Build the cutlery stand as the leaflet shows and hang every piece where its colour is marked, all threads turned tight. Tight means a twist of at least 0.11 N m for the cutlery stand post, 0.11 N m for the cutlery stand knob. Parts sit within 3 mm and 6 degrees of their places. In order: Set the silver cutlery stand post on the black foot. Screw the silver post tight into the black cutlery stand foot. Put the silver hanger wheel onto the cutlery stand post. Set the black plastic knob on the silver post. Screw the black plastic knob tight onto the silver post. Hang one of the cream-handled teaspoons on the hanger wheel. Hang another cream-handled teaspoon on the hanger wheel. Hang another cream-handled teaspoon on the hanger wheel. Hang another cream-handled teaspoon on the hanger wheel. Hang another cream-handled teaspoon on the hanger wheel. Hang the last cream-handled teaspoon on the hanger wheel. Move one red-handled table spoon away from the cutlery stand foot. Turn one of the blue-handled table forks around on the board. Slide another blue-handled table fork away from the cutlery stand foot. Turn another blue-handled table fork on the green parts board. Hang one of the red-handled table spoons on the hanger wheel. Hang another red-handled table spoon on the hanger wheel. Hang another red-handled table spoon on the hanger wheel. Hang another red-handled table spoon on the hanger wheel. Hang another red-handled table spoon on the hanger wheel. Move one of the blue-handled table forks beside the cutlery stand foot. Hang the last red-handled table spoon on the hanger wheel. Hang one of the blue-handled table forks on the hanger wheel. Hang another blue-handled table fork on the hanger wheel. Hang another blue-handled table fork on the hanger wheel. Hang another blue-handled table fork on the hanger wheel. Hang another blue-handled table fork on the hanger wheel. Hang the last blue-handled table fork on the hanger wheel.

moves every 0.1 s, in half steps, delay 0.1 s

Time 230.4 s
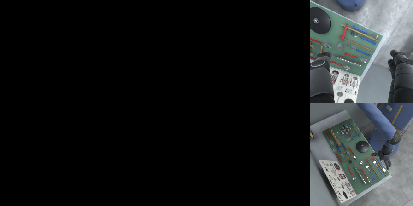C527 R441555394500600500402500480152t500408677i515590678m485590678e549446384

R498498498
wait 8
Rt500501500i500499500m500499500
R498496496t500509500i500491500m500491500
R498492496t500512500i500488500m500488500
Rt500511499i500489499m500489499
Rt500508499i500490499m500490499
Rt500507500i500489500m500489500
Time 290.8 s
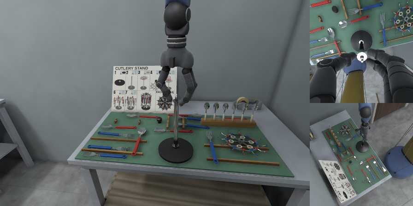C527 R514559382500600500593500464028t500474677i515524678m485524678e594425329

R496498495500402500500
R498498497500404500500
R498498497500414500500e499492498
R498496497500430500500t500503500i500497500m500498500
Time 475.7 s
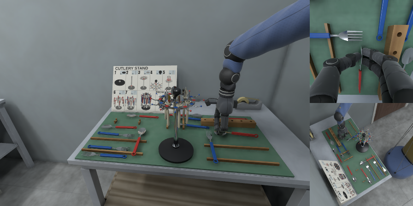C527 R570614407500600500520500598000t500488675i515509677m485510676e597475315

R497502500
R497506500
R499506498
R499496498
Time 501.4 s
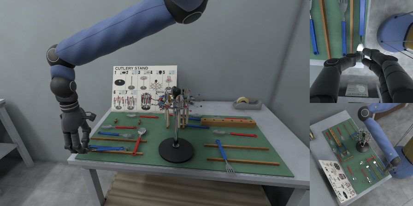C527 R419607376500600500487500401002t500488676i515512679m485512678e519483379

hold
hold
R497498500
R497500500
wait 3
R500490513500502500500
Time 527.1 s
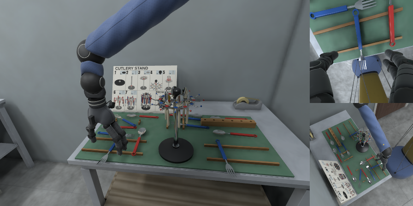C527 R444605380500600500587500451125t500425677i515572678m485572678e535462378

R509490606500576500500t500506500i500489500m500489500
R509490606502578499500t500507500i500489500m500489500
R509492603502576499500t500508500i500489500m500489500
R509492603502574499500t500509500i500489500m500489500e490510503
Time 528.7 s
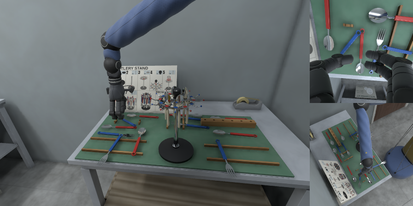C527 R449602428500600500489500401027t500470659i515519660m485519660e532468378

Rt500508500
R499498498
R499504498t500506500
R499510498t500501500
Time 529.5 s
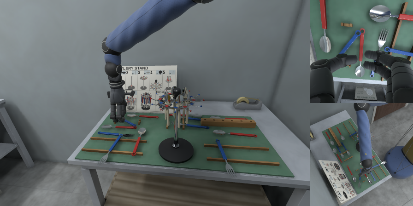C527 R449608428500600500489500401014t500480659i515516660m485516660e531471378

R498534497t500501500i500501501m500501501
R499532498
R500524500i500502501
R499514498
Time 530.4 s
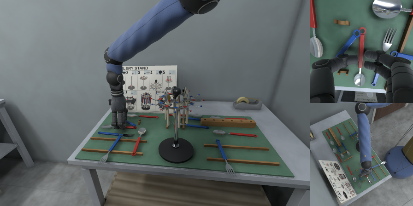C527 R449617428500600500489500401013t500482659i515517660m485517660e528477377

hold
R498500497
R498502497
R496504498
R496502498
R498504497500498500500
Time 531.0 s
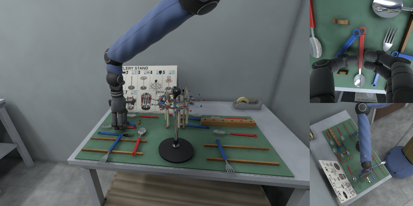C527 R448618427500600500489500401013t500482659i515517660m485517660e528478377

R498506497
R498506497
R497506500
R497506500
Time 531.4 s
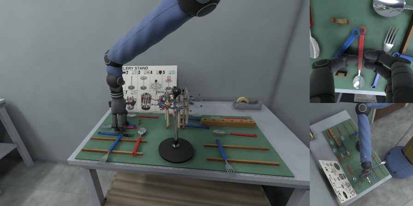C527 R448620427500600500490500400013t500482659i515517660m485517660e528479377

R499508498
R499508498e488504504
R498508497
R499498498
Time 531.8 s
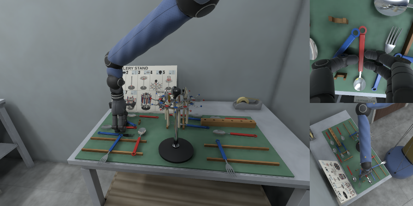C527 R448621427500600500490500400013t500482658i515517660m485517660e527480377

R499496498
R497498500
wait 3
R496496498
Rt500504500i500496500m500496500
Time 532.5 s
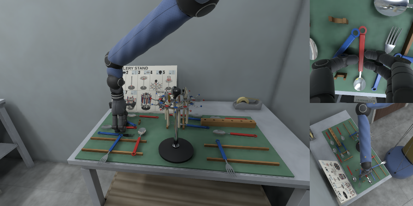C527 R448621427500600500490500400013t500482658i515517660m485517660e527479377

Rt500505500i500495500m500495500
R499496498t500505500i500495500m500495500
Rt500500499i500499499m500499499
Rt500502498i500498498m500498498
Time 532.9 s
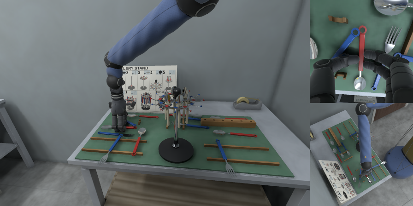C527 R448621427500600500490500400008t500484659i515514661m485515661e527479377

Rt500505496i500497497m500496497
hold
Rt500506497i500496498m500496498
Rt500505498
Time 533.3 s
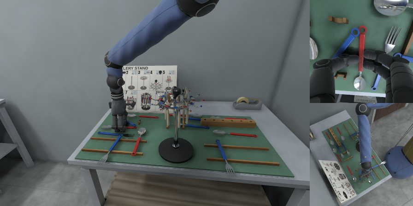C527 R448621427500600500490500400007t500484658i515514659m485514660e527479377

hold
hold
R499494498m500496498
R499488498
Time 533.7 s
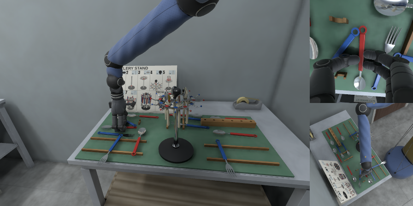C527 R448621427500600500490500400007t500485658i515514660m485514660e527479377

R497474500
R497462500
R497456500
R500462497
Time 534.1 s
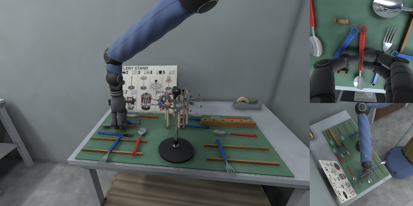C527 R448616427500600500490500400006t500485658i515514660m485514660e528476378

R499470498499500498500
R497482500
hold
hold
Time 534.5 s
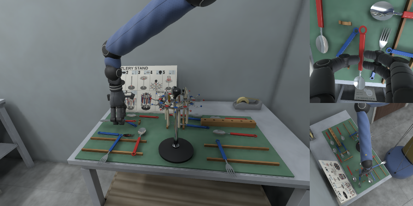C527 R448610427500600500490500400006t500485658i515514660m485514660e529473378

R512492506503510500500
R529484516507520502500
R554476532512536509500
R573470545517550512500
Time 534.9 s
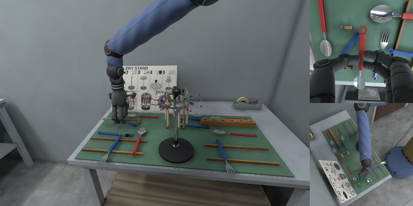C527 R451609429500600502483502401006t500485658i515514660m485514660e533472377

R592464554518560514500
R597460557519566519500
R604460553520568520500
R611462542519566523500
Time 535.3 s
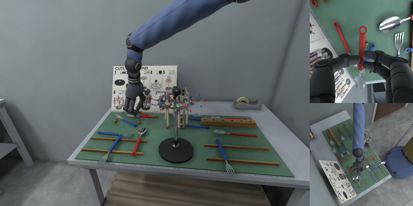C527 R470602441493598516443509419006t500485658i515514659m485514660e553473365

R616464529517566527500e609510405
R617466518517564530500e605508397
R623468508518566534500e603514384
R623468498516564538500
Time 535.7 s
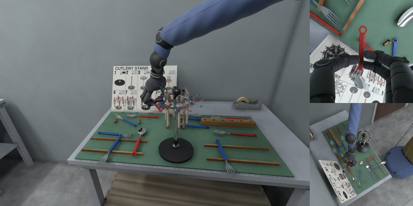C527 R495594449487593533410503457006t500485658i515514659m485514660e576474346

R621470482514562539500
R617472470514560542500
R618472458513558545500e579502357
R615472447513556548500e570492359
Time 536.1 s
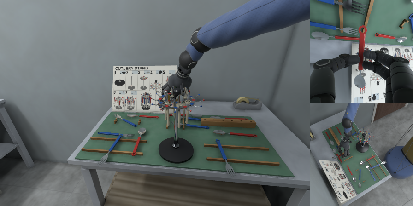C527 R522588447481585550403477503006t500485658i515514659m485514659e595477318

R606474434510554550500
R599478422509552553500
R590478413509548556500
R580480403507546557500
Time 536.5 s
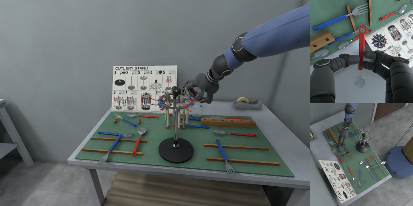C527 R546582434476573564427443537006t500485658i515514659m485514659e609474287

R569482392507544560500t500506497i500496499m500497499
R556486384508542561500
R541488377508540564500
R525490372506538565500
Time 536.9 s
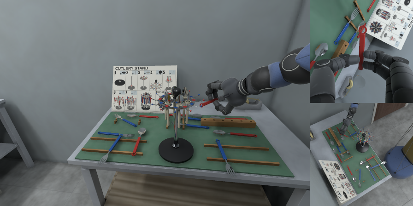C527 R561578412471558576473419552006t500485659i515514660m485514660e615466259

R508492372504534566500
R494496370504530569500
R474500375504526569500
R456504376504524572500
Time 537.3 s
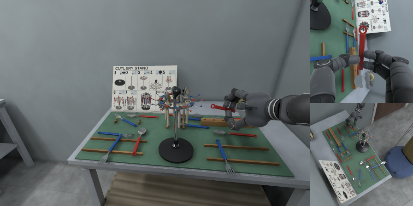C527 R565576385468542585528418550006t500485659i515514660m485514660e616457243

R437508385504522572500
R423512393502518573500e492554506
R407518407503514575500
R395520426503512575500
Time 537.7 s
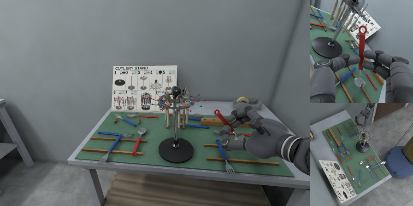C527 R553577360466524591573446542006t500485659i515514660m485514660e615460239

R394524447503508568500
R399520471503506558500
R418512496501504542500
R439504515502502526500e481560521
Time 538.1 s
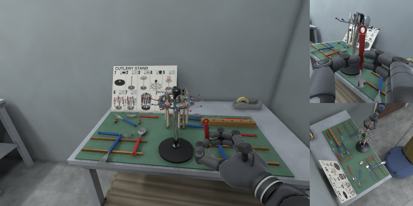C527 R533580349465506594593488535006t500485659i515514660m485514660e611481242

R464498522502500513500
R480494520
R493494510
hold
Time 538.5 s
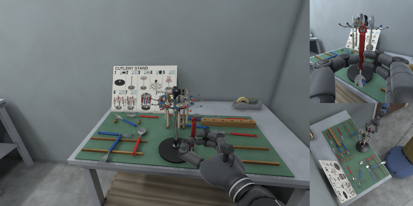C527 R524581353466500594594500534006t500485659i515514660m485514660e608490246

R496498498
hold
R497496500
R499490506496494498500
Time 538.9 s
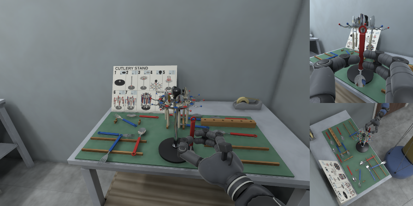C527 R524581354465500594594500535006t500485659i515514660m485514660e608490246

R500484510493486498500
R501480514490482497500
R499478518490484497500
R496484518494490499500
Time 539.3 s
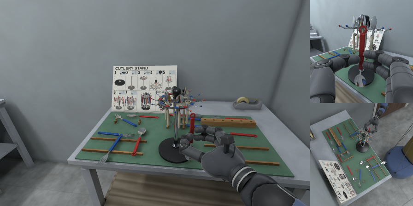C527 R524578356458505591591501542006t500485659i515514660m485514660e610483246

R491494519499494498500
R490500520
R490500520
R492502516
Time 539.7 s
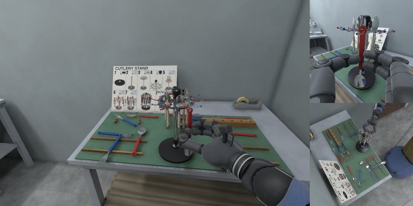C527 R523577361454507588589501547006t500485659i515514660m485514660e611480247

R493504510
hold
hold
hold
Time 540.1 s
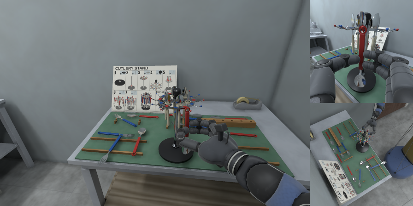C527 R522578363453507588588501547006t500485659i515514660m485514660e611482248

hold
R500500500497494500500
R504500502497488500500t500504497m500498500
R512498506500482500500
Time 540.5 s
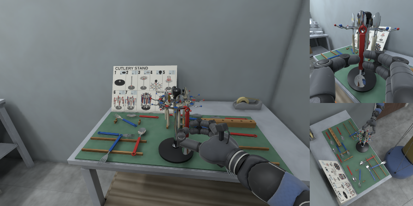C527 R522579363451508587587501549006t500485659i515514660m485514660e611481248

R516498508500476500500
R520496513500468500500i500497498
R522496516500460500500t500503497
R524496519499456498500m500499499
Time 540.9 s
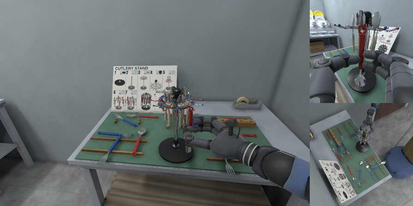C527 R525579365435507575576501565006t500485659i515514660m485514661e612477249

R526496525499452498500
R524496529499448498500e497504557
R521498532499448498500i500498499m500499500
R519496536500446500500
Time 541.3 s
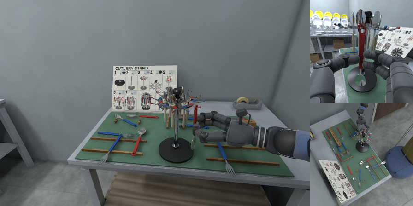C527 R531579370413508548548501588006t500485658i515513660m485514660e613476257

R513496535500448500500e483526585
R508494531499458498500e483518585
R503494525499464498500e481508591
R501494522500466497500e478500601
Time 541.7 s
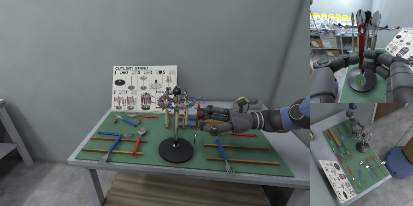C527 R534579376402508517517501599006t500485658i515514660m485514660e610479273

R500496520499470498500
R500494520500474500500
R498494514502482499500t500503498
R495498504
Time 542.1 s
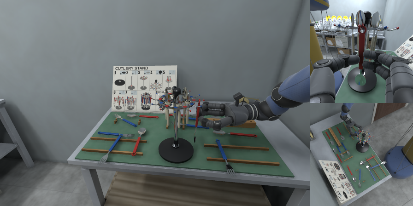C527 R535579380400507498498501600006t500485658i515514660m485514661e606478292

R494500492499504498500
R497500490499508498500
R498498491
hold
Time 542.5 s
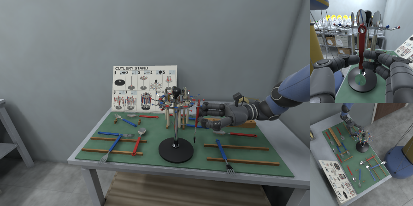C527 R534579379400508499499502600006t500485658i515514660m485514661e606478292

hold
hold
R502498499500500497500
R503498498499500496500t500502499
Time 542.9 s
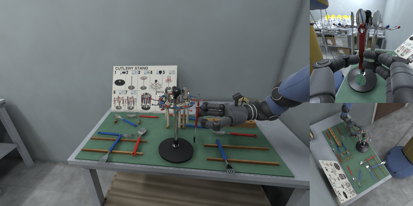C527 R534579379400508499500502600006t500485658i515514660m485514661e606478292

R502498499498500497500t500501500i500499500
Rt500499500i500501500m500501500
Rt500498500i500503500m500503500
Rt500497500
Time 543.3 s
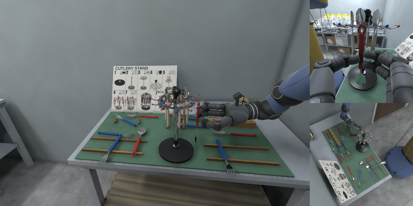C527 R535580379401510499500503600007t500484658i515514660m485514661e606477292

Rt500498500m500503500
hold
Ri500501500
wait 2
R509496498
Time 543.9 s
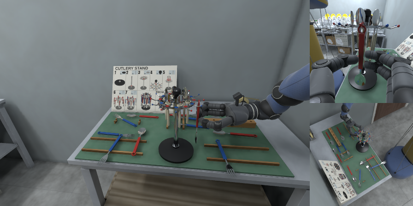C527 R535580380401510499500503600013t500482658i515517660m485517661e606477292

R524494499502500499500
R541494502509498496500
R552496504518496491500
R553502508533492483500
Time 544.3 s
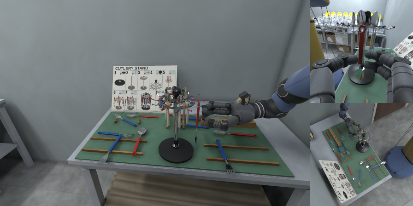C527 R542579380401512499499498600013t500482658i515517660m485517661e607475293

R548508512547488475500
R542512516559484472500e495456541
R536514515563480468500e496454535
R532516513563476468500
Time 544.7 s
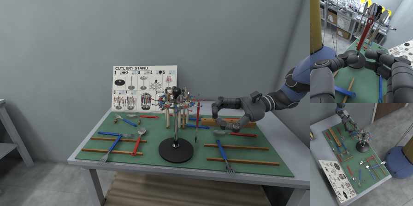C527 R553583383405530499487463592013t500482658i515517660m485518661e607465299

R532516516562472466500
R533518518561466465500e489460536
R534516519561462465500e492474526
R534518515557460466500e495484521
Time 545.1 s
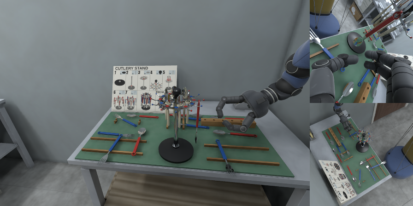C527 R561588387415553498457433560013t500482658i515517660m485518661e606454305

R534518515555456464500e495490514
R532518516551450465500e491500514
R532518516549448466500e495506514
R530518517547444465500e496514508
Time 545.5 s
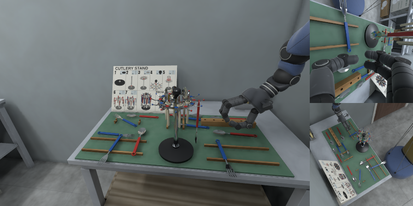C527 R569593391432573499427432510013t500482658i515517660m485518661e606451306

R533518518543442463500e496514511
R532520516537440465500e489506523
R530520517534438465500e489502526
R530518517531436465500e490504527
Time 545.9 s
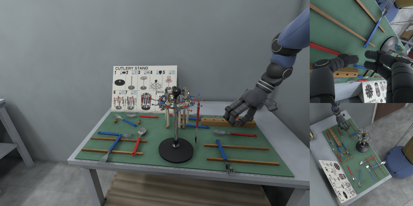C527 R578599395453588499420457457013t500482658i515517660m485518661e606452307

R529520516525434464500e487508530
R530520517521432465500e484510532
R530522517518430464500e483512535
R528526514512436466500
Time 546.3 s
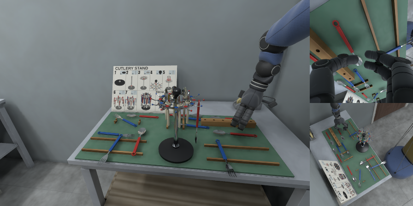C527 R586604399478597499446487417013t500482658i515517660m485518661e604452311

R525530514507442470500e479520535
R518536511505454476500e480528530
R511542504503468483500
R504536502503484490500
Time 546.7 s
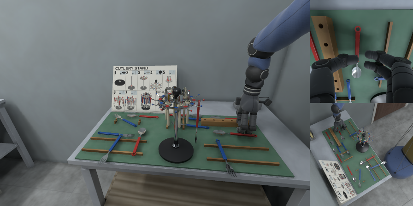C527 R592612402497600499481499402013t500482658i515517660m485518661e600454317

R496528498
R498514497
R499502498
R498498497
